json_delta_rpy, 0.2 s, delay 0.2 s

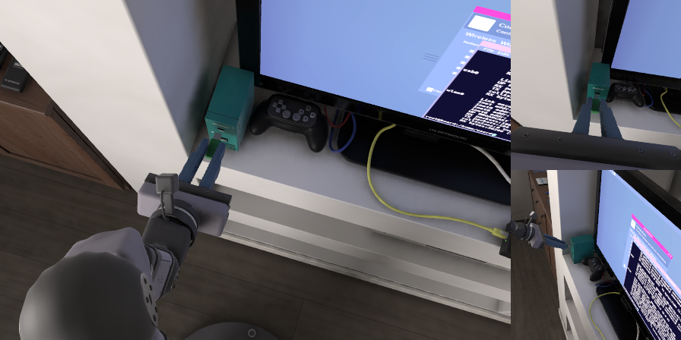R 494 141 118, 82 2 -57, 1 -100 -1, 18. Camera 246 -11 963, 27 8 -96, 29 -96 0

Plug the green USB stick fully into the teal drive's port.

{"arm": {"position": {"x": 0.7, "y": -0.1, "z": 0.3}, "grip": 0.00}}
